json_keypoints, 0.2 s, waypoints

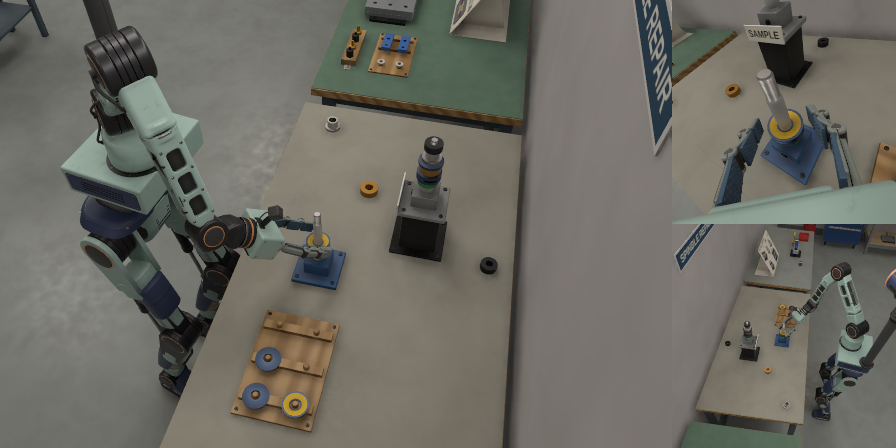R 494 -25 980, 54 62 -57, 76 -65 1, 72. Base. Camera 856 -799 2061, -24 59 -77, 93 37 0
{"arm": {"points": [428.9, -99.5, 1048.9, 459.1, 4.5, 979.8, 528.4, -55.4, 980.7]}, "base": [0.0, 0.0, 0.000]}

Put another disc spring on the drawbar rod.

{"arm": {"points": [417.6, -112.2, 1049.9, 448.3, -8.4, 980.8, 517.3, -68.6, 981.7]}, "base": [0.0, -0.2, 0.000]}
